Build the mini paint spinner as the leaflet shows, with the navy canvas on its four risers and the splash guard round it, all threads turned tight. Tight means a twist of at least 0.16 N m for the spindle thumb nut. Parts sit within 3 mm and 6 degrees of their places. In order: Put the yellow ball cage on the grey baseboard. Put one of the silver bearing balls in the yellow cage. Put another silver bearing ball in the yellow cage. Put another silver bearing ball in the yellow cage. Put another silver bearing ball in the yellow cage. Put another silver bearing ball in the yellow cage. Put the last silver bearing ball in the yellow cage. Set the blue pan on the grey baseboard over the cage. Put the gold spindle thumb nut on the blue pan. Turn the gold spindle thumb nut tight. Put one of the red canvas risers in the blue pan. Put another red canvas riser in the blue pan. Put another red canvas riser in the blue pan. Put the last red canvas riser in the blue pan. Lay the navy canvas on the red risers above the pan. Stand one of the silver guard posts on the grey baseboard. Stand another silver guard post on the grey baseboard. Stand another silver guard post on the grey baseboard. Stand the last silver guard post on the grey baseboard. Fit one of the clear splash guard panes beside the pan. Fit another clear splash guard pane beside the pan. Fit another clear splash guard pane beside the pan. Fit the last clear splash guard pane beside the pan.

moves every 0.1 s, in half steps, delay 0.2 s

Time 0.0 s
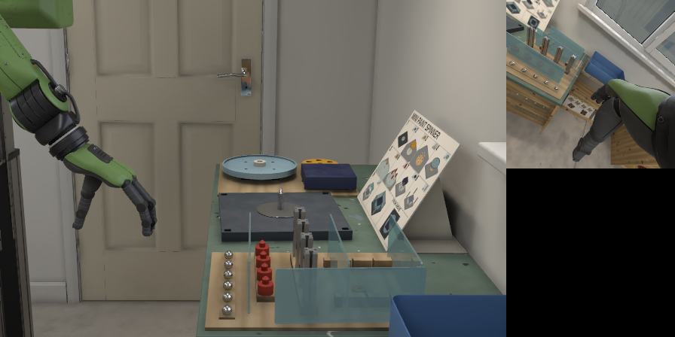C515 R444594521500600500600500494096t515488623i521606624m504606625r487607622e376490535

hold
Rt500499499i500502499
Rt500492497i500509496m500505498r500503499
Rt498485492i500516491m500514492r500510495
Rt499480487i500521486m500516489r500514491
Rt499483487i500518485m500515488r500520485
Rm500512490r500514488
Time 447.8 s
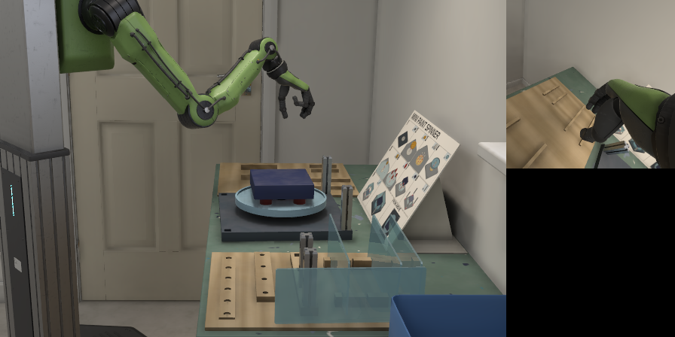C515 R530597776500600500596500527040t515519624i524574625m506575626r490540566e462586724

hold
R499500501
B500500501
B500500506
B500500516
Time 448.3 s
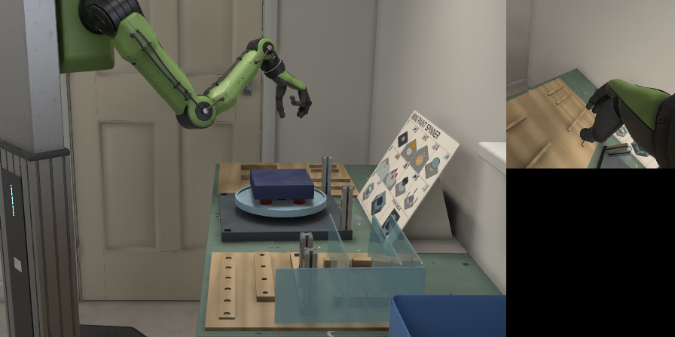C515 R529597777500600500596500529040t515519624i524574625m506575626r490540566e460587726

B500500528
R500500503 B500500540
R498500504500498500500 B500500550
B500500558
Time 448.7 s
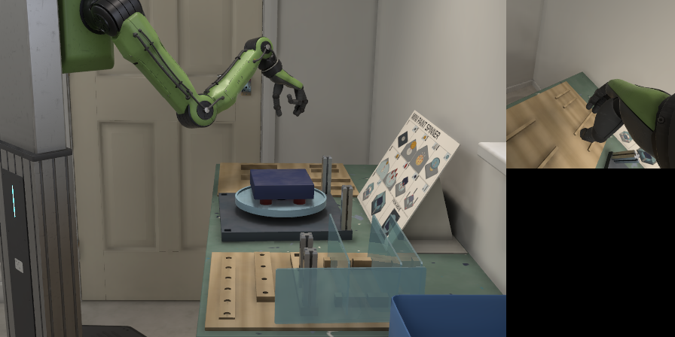C515 R526597784500600501594500533040t515519624i524574625m506575626r490540566e460587730

B500500565
R500500500 B500500571
B500500575
R500500503 B500500578
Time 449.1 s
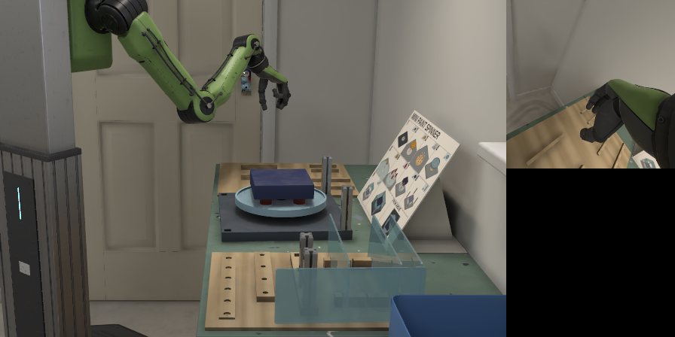C515 R513597814500600500586500551040t515519624i524574625m506575626r490540566e459587745

B500500579
B500500578
B500500575
B500500570
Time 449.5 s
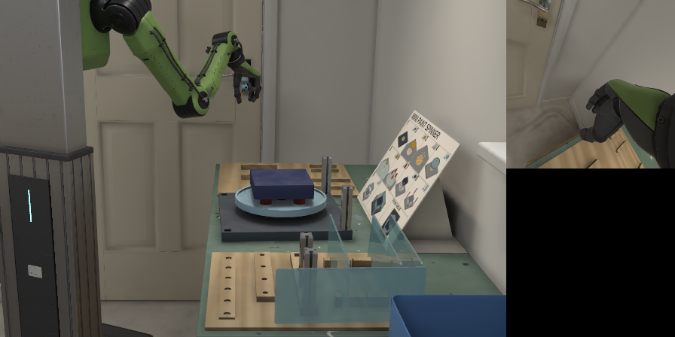C515 R489597845500600500571500570040t515519624i524574625m506575626r490540566e453587766

B500500564
B500500556
R500500497 B500500546
B500500537
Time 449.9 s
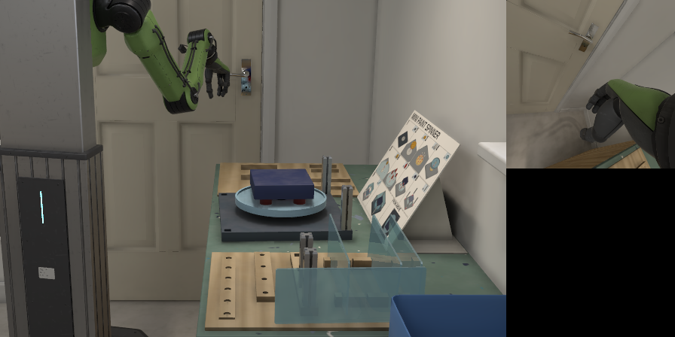C515 R463597867500600500556500583040t515519624i524574625m506575626r490540566e444587783

B500500526
B500500514
R501498499500500500500 B499500504
B494500500
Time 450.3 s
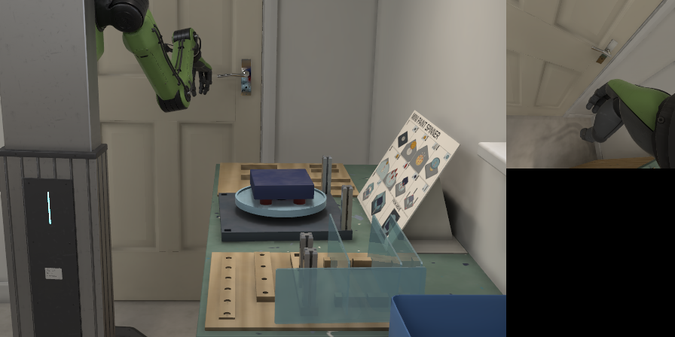C515 R449597876500600500547500588040t515519624i524574625m506575626r490540566e438587791

B487500499
B479500499
R499498496 B472500500
B465500500
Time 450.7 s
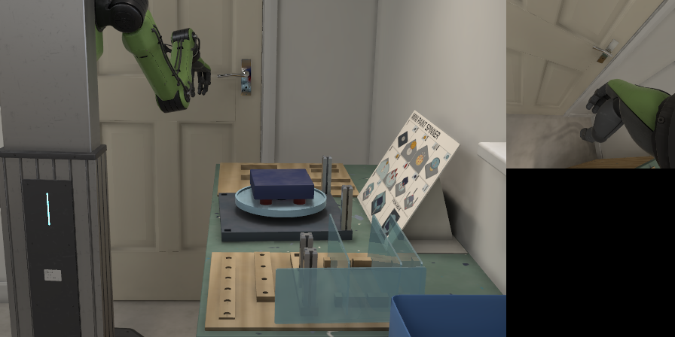C515 R449597874500600500547500588040t515519624i524574625m506575626r490540566e437587789

B459500500
B452500500
B447500500
B442500500
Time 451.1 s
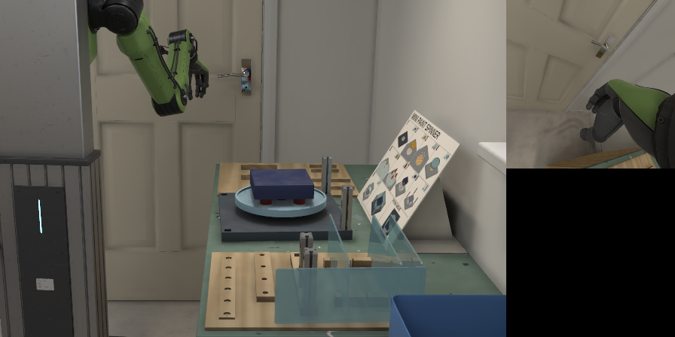C515 R448597857500600500547500588040t515519624i524574625m506575626r490540566e436587774

B438500500
B434500500
B432500500
B430500500
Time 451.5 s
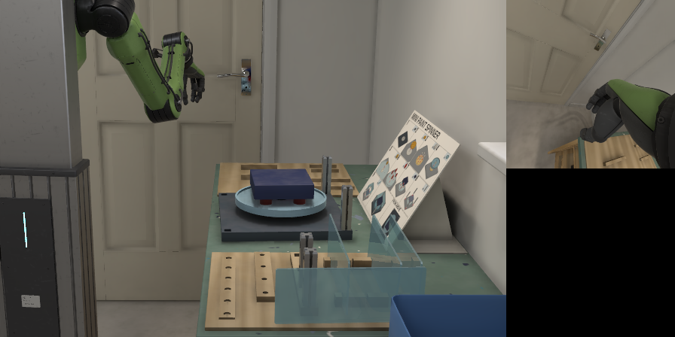C515 R446597831500600500547500588040t515519624i524574625m506575626r490540566e435587749

B429500500
B428500500
B428500500
B429500500
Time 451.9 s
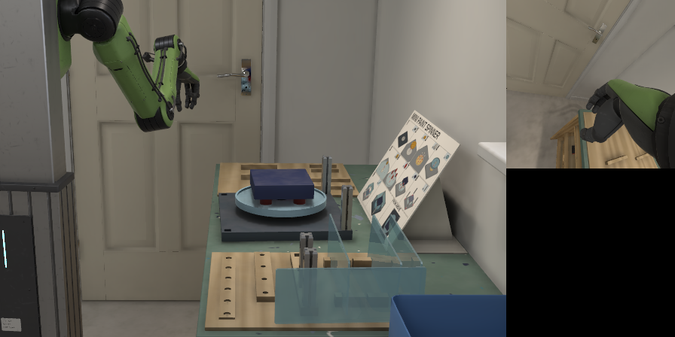C515 R445597804500600500547500588040t515519624i524574625m506575626r490540566e433587719

B430500500
B433500500
B437500500
B441500500
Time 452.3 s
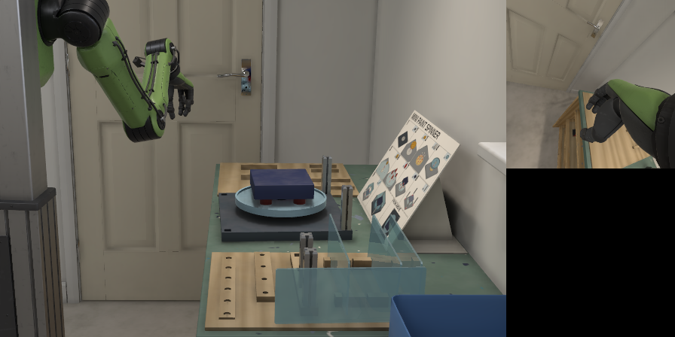C515 R442597769500600500547500588040t515519624i524574625m506575626r490540566e431587688

B445500500
B451500500
B457500500
B463500500
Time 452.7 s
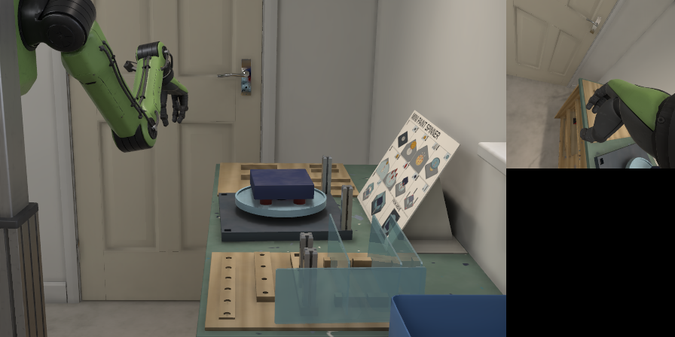C515 R441597747500600500547500588040t515519624i524574625m506575626r490540566e429587662

B470500500
B477500500
B484500500
B492500500
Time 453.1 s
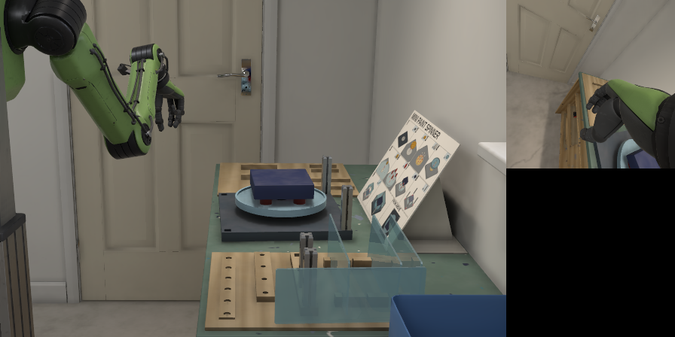C515 R440597730500600501547499588040t515519624i524574625m506575626r490540566e428587646

B498500498
B500500492
B500500483
B500500473
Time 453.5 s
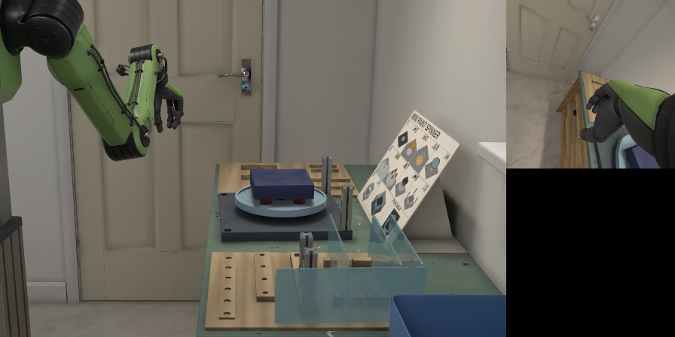C515 R440597726500600500547500588040t515519624i524574625m506575626r490540566e428587641

R502498496 B500500465
R501498499500502500500 B500500457
B500500449
R500500500 B500500442
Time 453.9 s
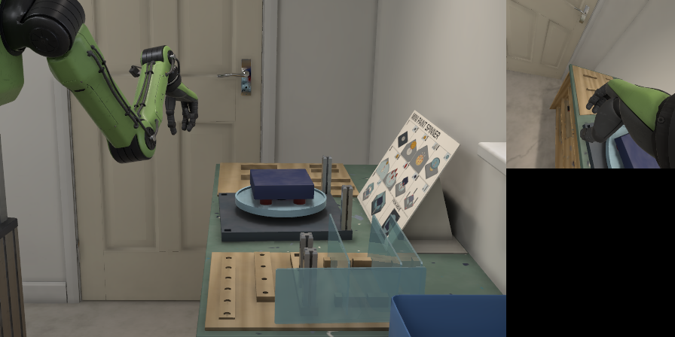C515 R450597720500600500553500585040t515519624i524574625m506575626r490540566e432587636

R500500497 B500500436
B500500431
R501500499 B500500426
B500500422
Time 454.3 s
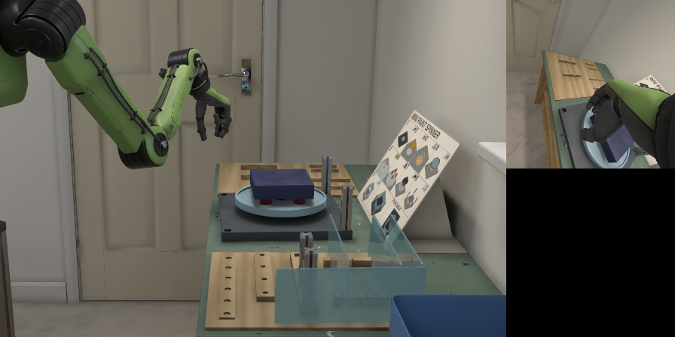C515 R476597699500600500570500572040t515519624i524574625m506575626r490540566e441587623

B500500420
B500500418
B500500418
B500500418
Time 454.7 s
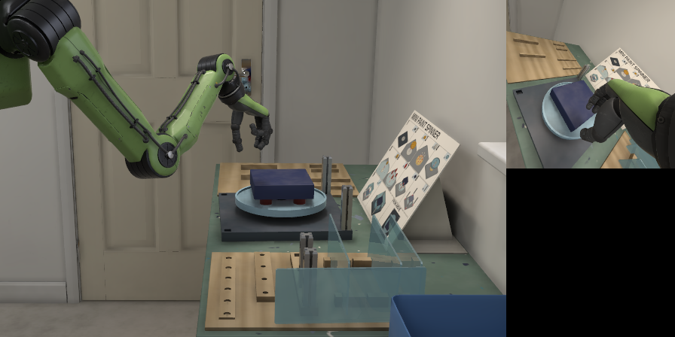C515 R498597673500600500583500556040t515519624i524574625m506575626r490540566e448587603

B500500420
B500500423
B500500426
B500500431
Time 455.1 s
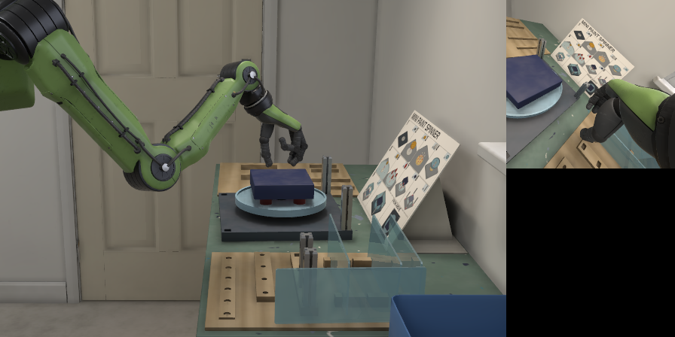C515 R516597637500600500594500534040t515519624i524574625m506575626r490540566e451587581

B500500436
B500500441
B500500449
R499500501 B500500457
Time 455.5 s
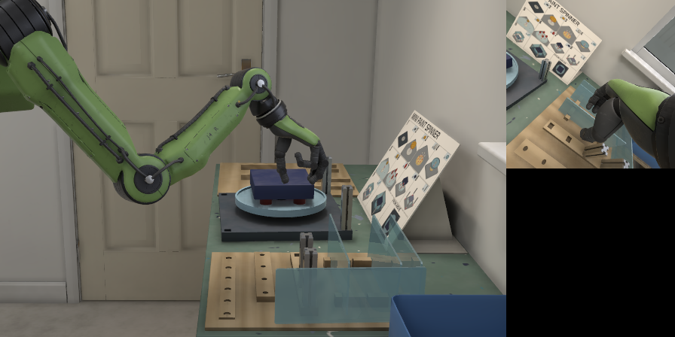C515 R525597599500600500599500511040t515519624i524574625m506575626r490540566e449587562

B500500465
B500500474
B500500483
R500500503 B500500491
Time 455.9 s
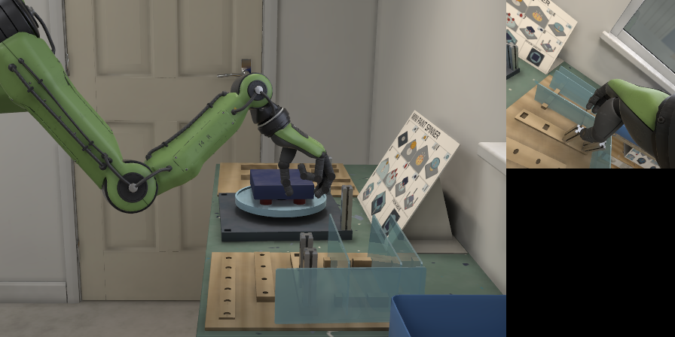C515 R525597579500600500600500499040t515519624i524574625m506575626r490540566e446587550

hold
hold
R501516501500498500500
R504532502
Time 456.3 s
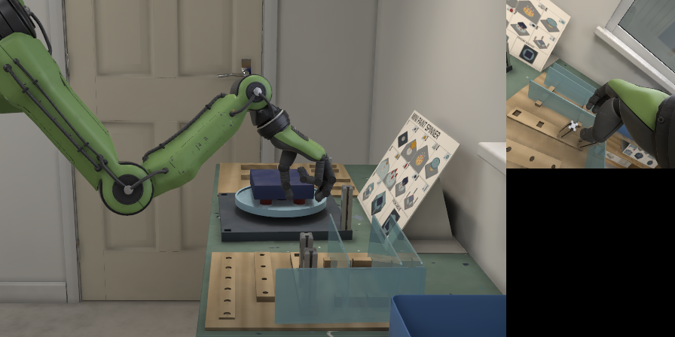C515 R525597575500600500600500497040t515519624i524574625m506575626r490540566e444587548

R508548503500496500500
R508556503500496500500
R505548503500496500500
R504534502
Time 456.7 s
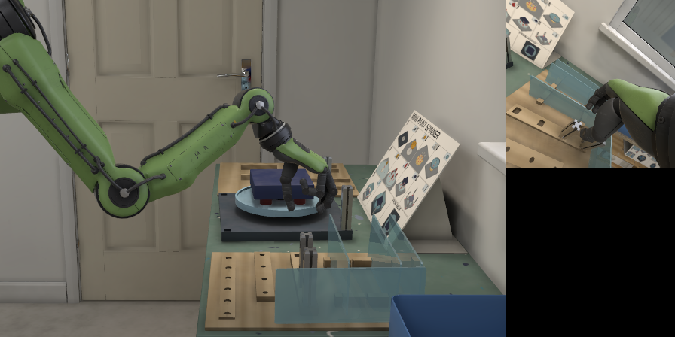C515 R527605576500600500600500499040t515519624i524574625m506575626r490540566e443588548

R501518501
hold
R501498499
hold
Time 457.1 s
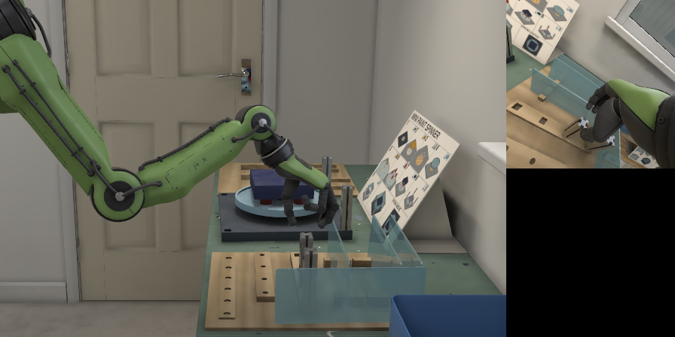C515 R527611576500600500600500501040t515519624i524574625m506575626r490540566e440590548

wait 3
R497512500500498500500
R496526501499496501500
R497536500
R499538499
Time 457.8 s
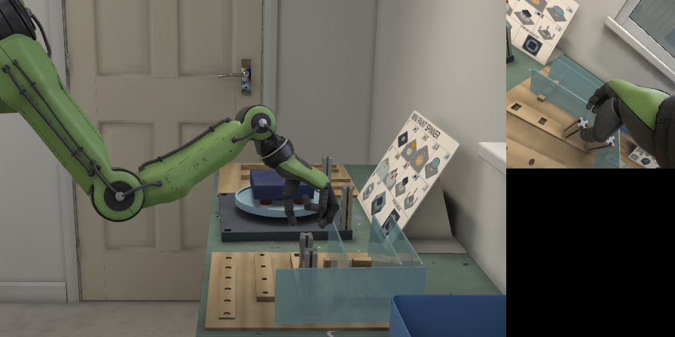C515 R527612576500600500600500501040t515519624i524574625m506575626r490540566e440590547

R499534499
R500522500
R500510500
R499504501
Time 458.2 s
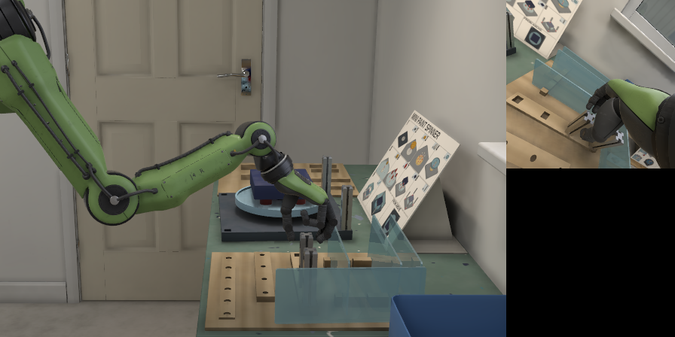C515 R527619576499600499600501502040t515519624i524574625m506575626r490540566e438592547

hold
hold
Rt500505500i500496500m500495500
Ri500495500
Rt500505500i500495500m500494500
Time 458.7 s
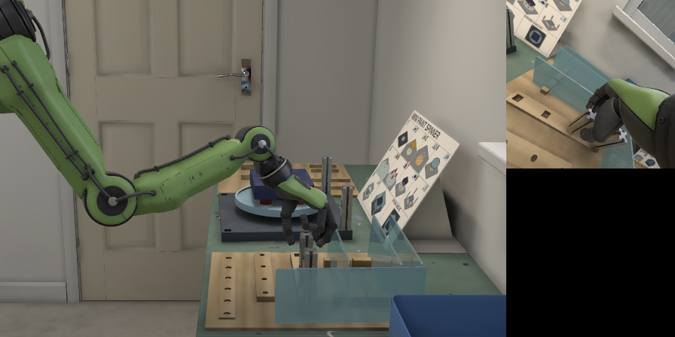C515 R527621576499600500600501502040t515519624i524574625m506575626r490540566e437592547

Rt500504500i500495500m500494500
Rt500504500i500495500m500494500
Rt500504500i500495500m500494500
Rt500505500i500495500m500494500
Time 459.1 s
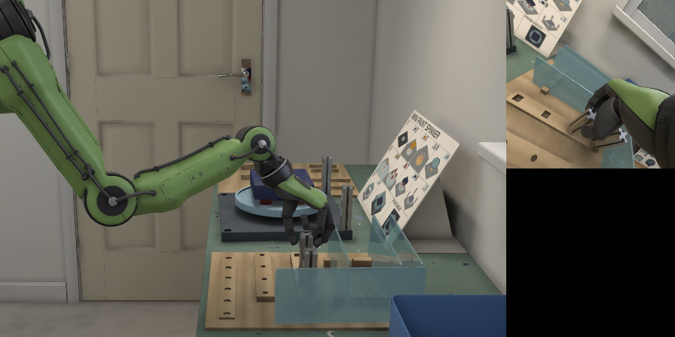C515 R527621576499600500600501502028t515525624i524568625m506568626r490540566e437592547

Rt501500500i500495500m500499500
Ri500497500m500500499
Rt501510498i499497499m500495498r500500499
Rt501519495i499494498m499491497r500500497
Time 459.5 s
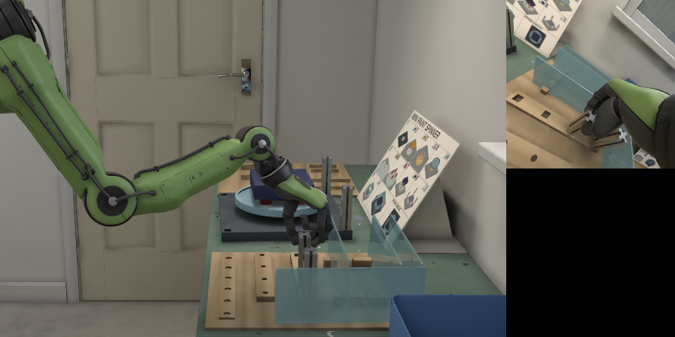C515 R527621576500600500600500502021t515527625i524563626m507563626r490540566e437592547

Rt502524492i498491496m499489495
Ri499490496m499489495r500500497
Ri499489496m500488495r500500497
hold
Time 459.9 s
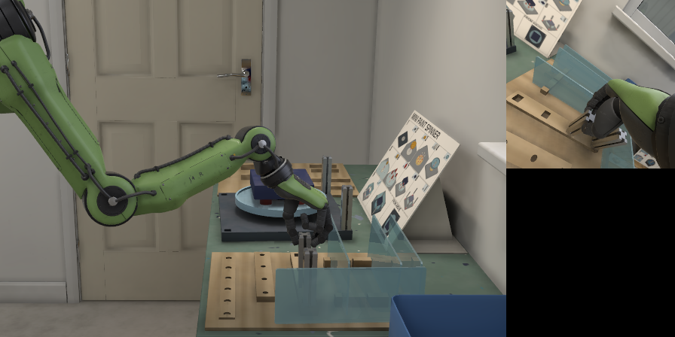C515 R527621576499600500600501502019t515528625i524563626m506562626r490540564e437592547

Rt501522493r500500497
hold
R500496500r500501497
R501480501
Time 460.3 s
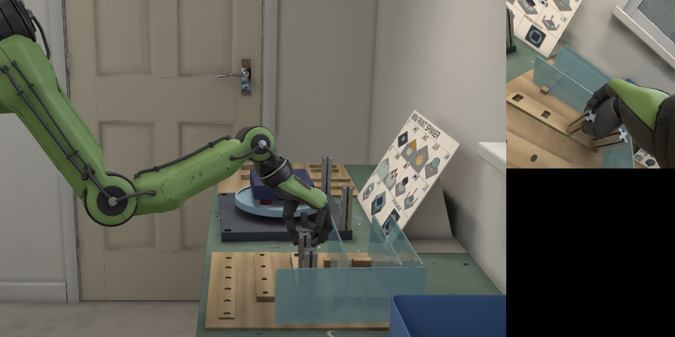C515 R527621576499600500600501502018t515529624i524562625m507562625r490540561e437592547

R501458501500502500500
R501432501500504500500i498490497m498487495r500501498
R500414500500504500500
R499408501500504500500
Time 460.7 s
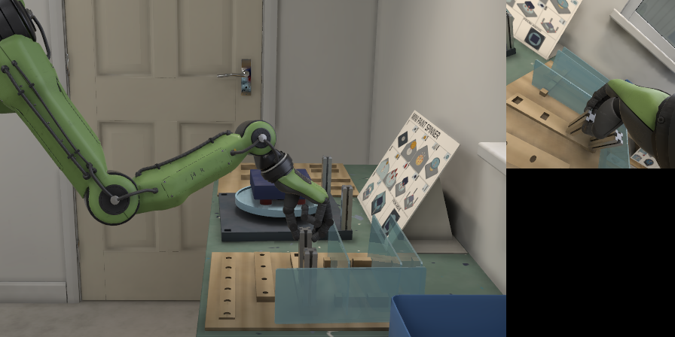C515 R527617576500600500600500502018t515529624i524562625m507562625r490541558e439591547

R499412501500504500500t502522493r500502499
R500432500
R500454500
R500476500
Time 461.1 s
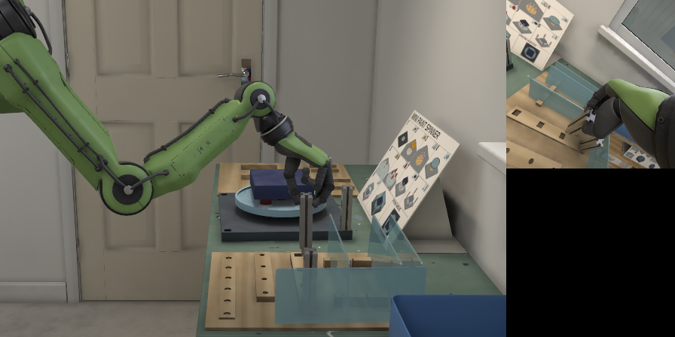C515 R527600576500600500600500499018t515529624i524562625m506562626r490542556e445587548

hold
hold
hold
hold
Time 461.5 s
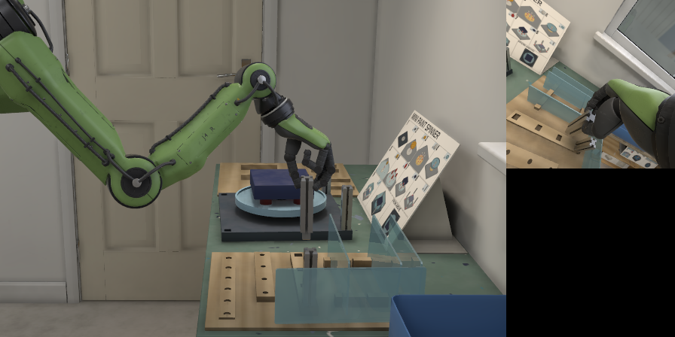C515 R527592576500600499600500498018t515529624i524562625m506562626r490544555e448584549

hold
hold
R500502500
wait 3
R499494501
R499480501e500482500
R500464500e500464500
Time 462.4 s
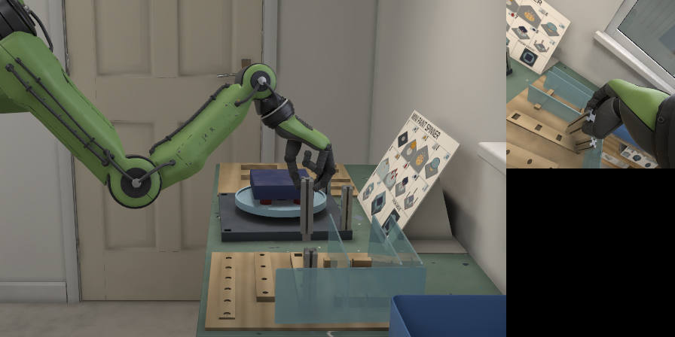C515 R527592576500600499600500498018t515529624i524562625m506562626r490544555e448584549

R500454500e500454500
R499454499e500456500
R500458500e499458499
R500474500e499470499
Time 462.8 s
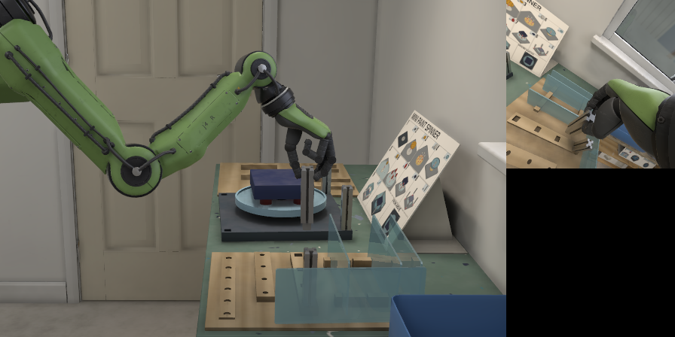C515 R527585576500600500600500498018t515529624i524562625m506562626r490544555e448578549

hold
hold
hold
hold
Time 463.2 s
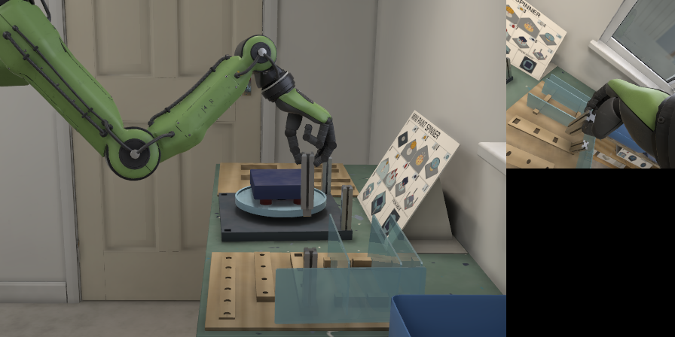C515 R527580576500600499600500498018t515529624i524562625m506562626r490544555e447572549

hold
R500496503
B500500505
B500500512
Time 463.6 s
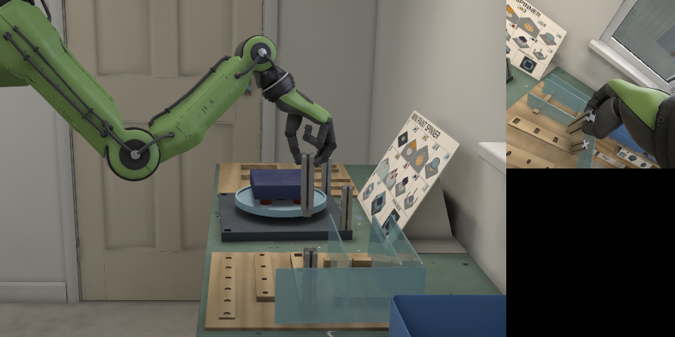C515 R527580576500600500600500498018t515529624i524562625m506562626r490544555e448572549

R500500500 B500500521
R499500501 B500500529
B500500536
R500498503 B500500542
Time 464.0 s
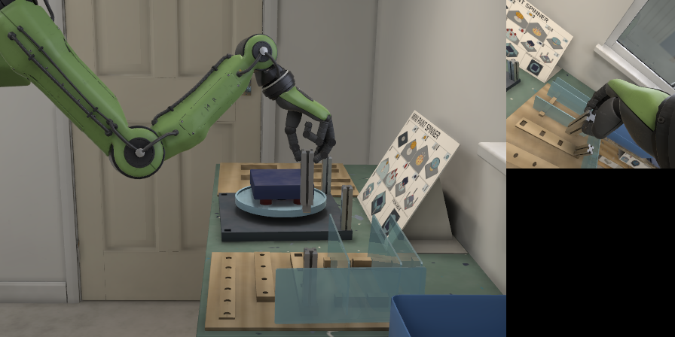C515 R527579583500600500600500503018t515529624i524562625m506562626r490544555e449572552

B500500549
B500500555
R499500501 B500500560
Rt501522493m500487494 B500500565
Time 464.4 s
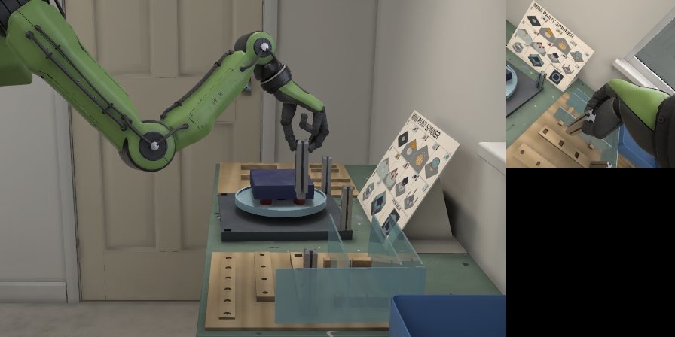C515 R525579606500600500599500516018t515529624i524562625m506562626r490544555e452572564

B500500570
R499498501 B500500574
B500500578
B500500580
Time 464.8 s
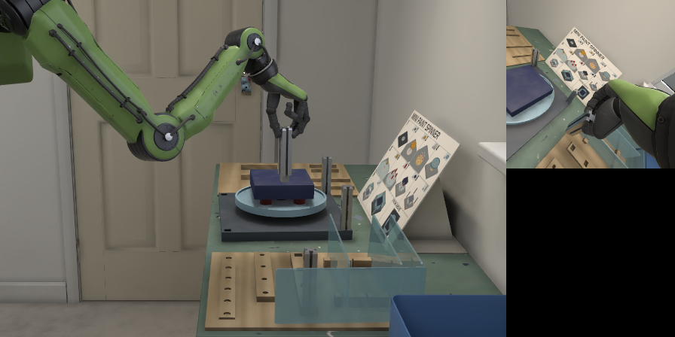C515 R517580638500600500593500536018t515529624i524562625m507562626r490544555e453572582

R499498501 B500500583
B500500583
B500500584
R499500501 B500500584
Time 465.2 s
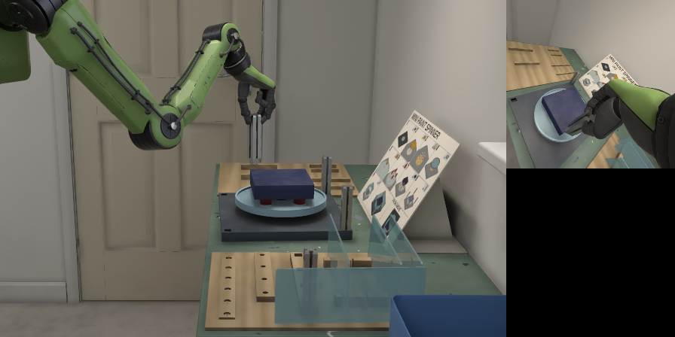C515 R498579675500600500582500557018t515529624i524562625m507562626r490544555e450572604

B500500584
B500500582
B500500580
B500500577
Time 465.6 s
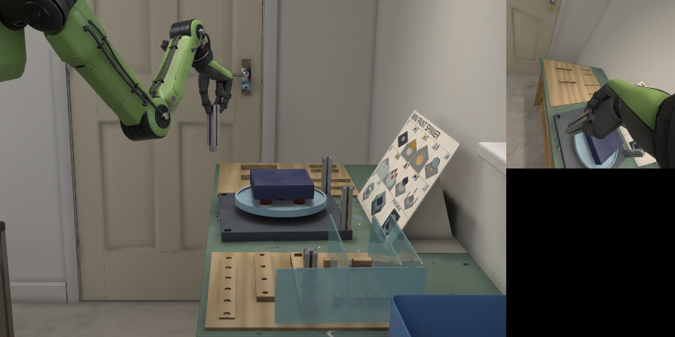C515 R474580703500600500567500574018t515529624i524562625m507562626r490544555e441572626

B500500574
B500500570
B500500565
B500500559
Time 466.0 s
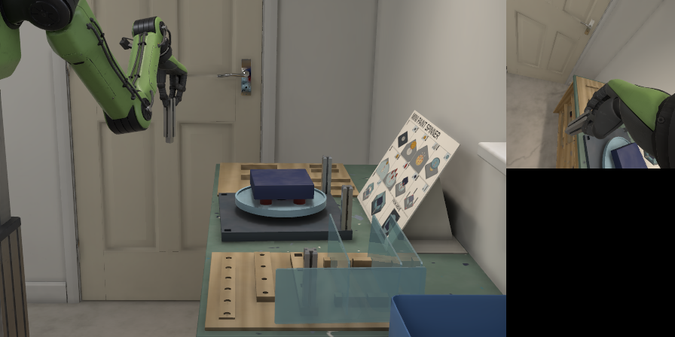C515 R439580729500600500546500589018t515529624i524562625m507562626r490544555e429572644

R500498497 B500500553
B500500547
B500500541
R500500500 B500500534
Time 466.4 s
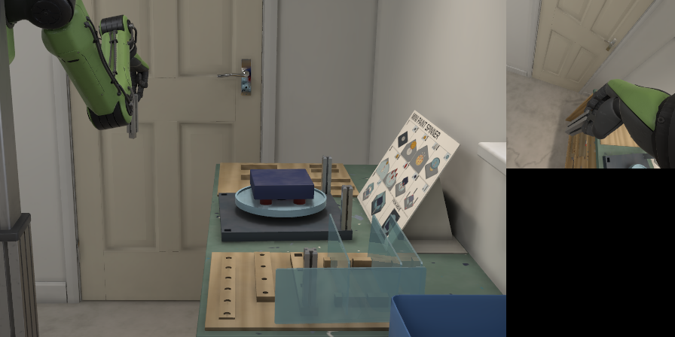C515 R412579740500600500530500595018t515529624i524562625m507562626r490544555e416572655

B500500527
B500500519
B500500511
R501498499
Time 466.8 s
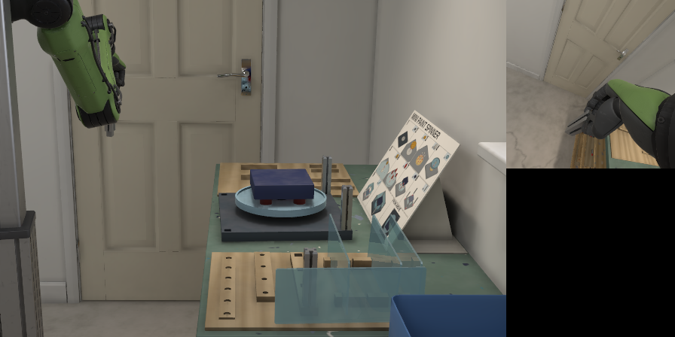C515 R397580744500600500521500598018t515529624i524562625m507562626r490544555e408572661

hold
hold
R500500500
Rt502522493m499486493
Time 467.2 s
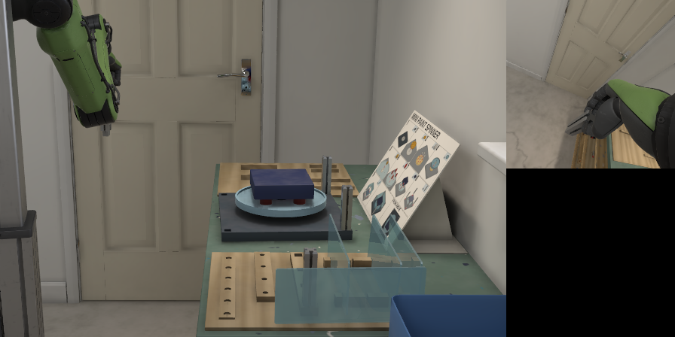C515 R395579744500600500520500598018t515529624i524562625m507562626r490544555e407572662

hold
hold
R517504495500508500500
R537508491500516500500
R562514485500526500500
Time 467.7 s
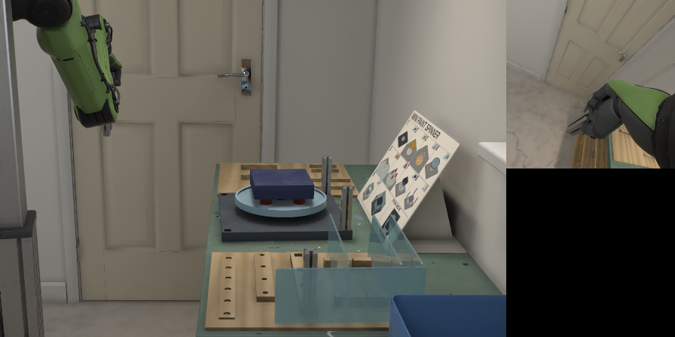C515 R395580744500600500520500598018t515528624i524561625m508561625r490544555e407572662

R578520482500532500500
R585524481500536500500
R585526481500536500500
R583526482500536500500
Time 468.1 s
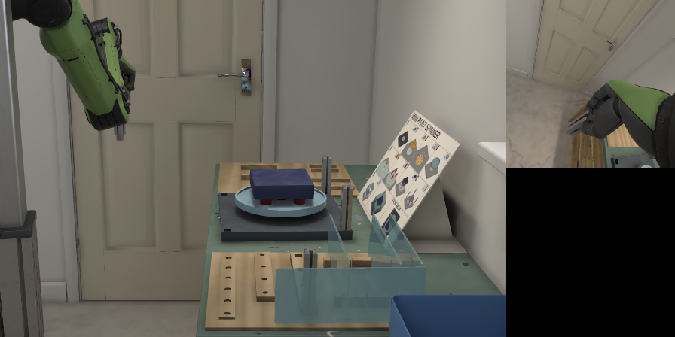C515 R407583742500600500537500593018t515528624i524561625m508561625r490544555e415573658

R582526481500538500500
R580524482500538500500
R580526482500538500500
R578526482500538500500
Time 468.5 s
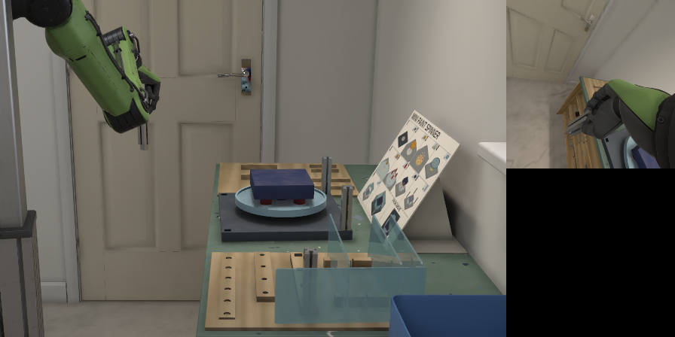C515 R423588738500600500558500582018t515528624i524561625m508561625r490544555e427572653

R575524482499536499500
R575524482499536499500
R572524482501538499500
R572524482501538499500
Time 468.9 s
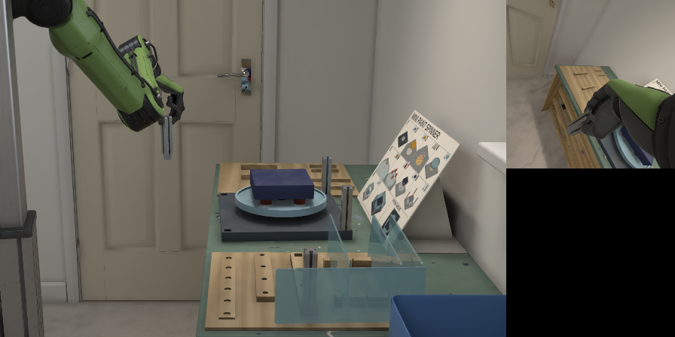C515 R441595734499600500581501559018t515528624i524561625m508561625r490544555e436570650

R570524483500536500500
R569524484500536500500
R569524484500538500500
R569524481500538500500
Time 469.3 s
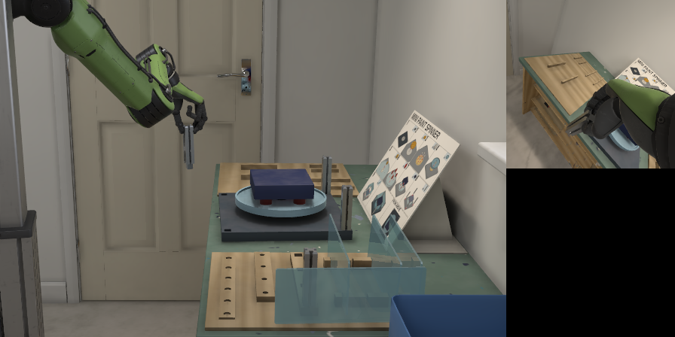C515 R457600731500600500594500534018t515528624i524561625m508561625r490544555e441567649

R568526483500534500500
R560528484500526500500
R549530486501520499500
R533532489501508499500
